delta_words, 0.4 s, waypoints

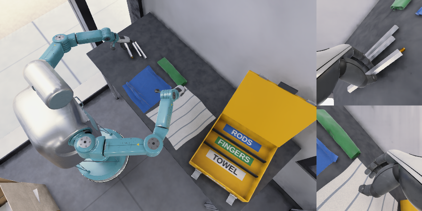R 67 1237 581, 0 100 0, 68 -1 74, 30, tips 15 24 125, 21 69 125, 4 69 125. L -289 1310 1015, 0 100 0, -88 0 -47, 15, tips 15 -38 124, 22 -67 126, 4 -69 124. Base. Camera 1339, -4 92 39, 100 4 0

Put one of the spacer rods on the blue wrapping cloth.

R right 0 open 1t500500500i500500500m500500500 L right 16 up 36 near 34 ccw 1 close 15t502487495i499511497m500503499 B500500500
